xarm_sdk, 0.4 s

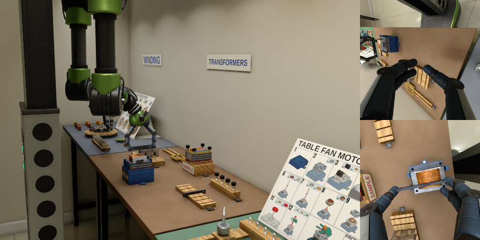R 287 14 967, 1 -26 -96, -99 10 -3, 88, tips 0 -53 145, 12 56 146, -12 49 147. L 244 403 992, 0 -64 -77, 0 77 -64, 12, tips 0 16 145, 12 -14 146, -12 -14 146. Base. Camera -216 -1375 1340, 44 88 -17, 90 -44 2
right.set_servo_cartesian([286.8, 13.7, 966.5, -178.0, -15.1, -96.2])
right.set_gripper_position(594)
right.move_thumb(0.0, -52.6, 145.4)
right.move_index(11.5, 56.2, 146.3)
right.move_middle(-11.5, 49.1, 147.0)
left.set_servo_cartesian([244.4, 402.8, 991.8, -139.9, 0.1, -179.9])
left.set_gripper_position(83)
left.move_thumb(0.0, 15.5, 145.5)
left.move_index(11.5, -14.0, 146.4)
left.move_middle(-11.5, -13.8, 146.1)
base.move(0.0, 0.0, 0.0)

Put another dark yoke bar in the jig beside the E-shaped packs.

right.set_servo_cartesian([264.7, 60.8, 935.7, -178.4, -15.0, -96.3])
right.set_gripper_position(492)
right.move_thumb(0.0, -48.9, 145.6)
right.move_index(11.5, 50.3, 146.4)
right.move_middle(-11.5, 50.1, 147.0)
left.set_servo_cartesian([244.3, 403.3, 991.6, -139.9, 0.1, -179.9])
left.set_gripper_position(86)
left.move_thumb(0.0, 15.4, 145.4)
left.move_index(11.5, -13.6, 146.4)
left.move_middle(-11.5, -14.2, 146.2)
